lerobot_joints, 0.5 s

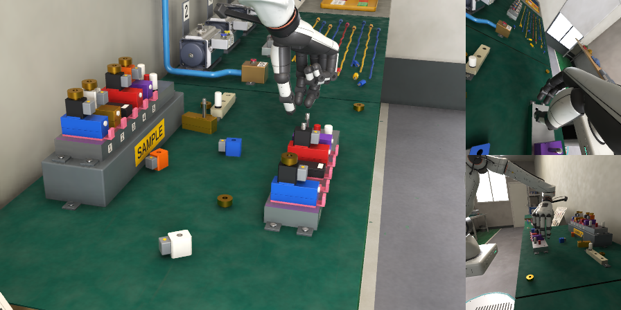R joints -12 20 98 -66 108 95, 543 -32 97, -6 -3 -100, -37 -93 5, 29, tips 21 42 177, 34 92 178, 9 92 178, -14 57 94, -30 56 85. Torso joints 396. Base. Camera 350 1157 517, 24 -88 -41, -96 -27 2
{"j1.pos": -11.5, "j2.pos": 19.8, "j3.pos": 97.6, "j4.pos": -66.0, "j5.pos": 108.4, "j6.pos": 95.4, "grip.pos": 21, "thumb_x.pos": 21.0, "thumb_y.pos": 41.6, "thumb_z.pos": 176.6, "index_x.pos": 33.7, "index_y.pos": 91.8, "index_z.pos": 178.1, "middle_x.pos": 8.8, "middle_y.pos": 91.7, "middle_z.pos": 177.7, "ring_x.pos": -14.2, "ring_y.pos": 56.9, "ring_z.pos": 94.0, "little_x.pos": -30.2, "little_y.pos": 55.7, "little_z.pos": 85.0, "t1.pos": 395.9, "forward.pos": 0.0, "left.pos": 0.0, "turn_left.pos": 0.0}

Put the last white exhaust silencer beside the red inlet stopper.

{"j1.pos": -3.9, "j2.pos": 34.9, "j3.pos": 75.0, "j4.pos": -68.9, "j5.pos": 109.2, "j6.pos": 86.3, "grip.pos": 21, "thumb_x.pos": 21.1, "thumb_y.pos": 41.3, "thumb_z.pos": 176.6, "index_x.pos": 33.7, "index_y.pos": 92.0, "index_z.pos": 178.1, "middle_x.pos": 8.5, "middle_y.pos": 92.1, "middle_z.pos": 177.7, "ring_x.pos": -14.3, "ring_y.pos": 56.8, "ring_z.pos": 94.0, "little_x.pos": -29.7, "little_y.pos": 55.7, "little_z.pos": 85.0, "t1.pos": 395.9, "forward.pos": 0.1, "left.pos": 0.0, "turn_left.pos": 0.0}
